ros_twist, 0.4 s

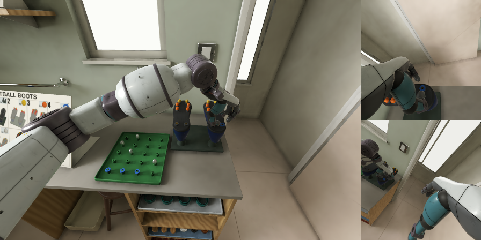R 469 -433 469, 0 0 -100, 100 0 0, 119, tips 21 -14 152, 30 130 154, 6 130 155. L 715 -144 163, 0 0 -100, -48 88 0, 20, tips 24 -30 133, 25 -86 135, 9 -54 93. Base. Head 3 36. Camera 243 5 514, 81 4 -59, 5 -100 0

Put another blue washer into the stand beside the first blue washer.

right_twist: {linear: {x: 0.000, y: 0.000, z: 0.000}, angular: {x: 0.00, y: 0.00, z: 0.00}}
right_gripper: {position: 0.119}
right_thumb: {thumb_x: 0.000, thumb_y: 0.000, thumb_z: 0.000}
right_index: {index_x: 0.000, index_y: 0.000, index_z: 0.000}
right_middle: {middle_x: 0.000, middle_y: 0.000, middle_z: 0.000}
left_twist: {linear: {x: -0.010, y: 0.022, z: 0.094}, angular: {x: 0.00, y: 0.00, z: 0.00}}
left_gripper: {position: 0.020}
left_thumb: {thumb_x: 0.000, thumb_y: 0.000, thumb_z: 0.000}
left_index: {index_x: 0.000, index_y: 0.000, index_z: 0.000}
left_middle: {middle_x: 0.000, middle_y: 0.000, middle_z: 0.000}
cmd_vel: {linear: {x: 0.000, y: 0.000}, angular: {z: 0.000}}
head: {pan: 0.00, tilt: 0.00}
